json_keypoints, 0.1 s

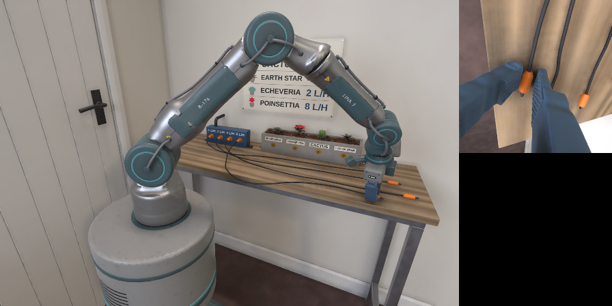R 430 -538 17, 36 -7 -93, 92 -13 36, 19. Base. Camera -389 -491 432, 80 48 -37, 51 -86 -1
{"arm": {"points": [386.9, -528.8, 128.9, 411.9, -535.1, 10.1, 447.6, -540.0, 24.1]}, "base": [0.0, 0.0, 0.000]}

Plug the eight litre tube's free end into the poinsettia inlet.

{"arm": {"points": [387.5, -528.1, 122.5, 412.7, -534.7, 3.8, 448.3, -539.6, 17.9]}, "base": [0.2, -0.1, 0.000]}
